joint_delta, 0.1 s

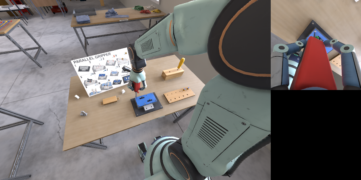R joints -9 4 116 -1 52 88, 379 59 188, 0 1 -100, 20 -98 -1, 42, tips 0 -32 146, 25 15 146, -22 13 145. Torso joints 278. Base. Camera 42 187 658, 55 -19 -81, -32 -95 0

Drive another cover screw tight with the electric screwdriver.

R500463527507510530485t500541477i453474461m539473465 B500500500
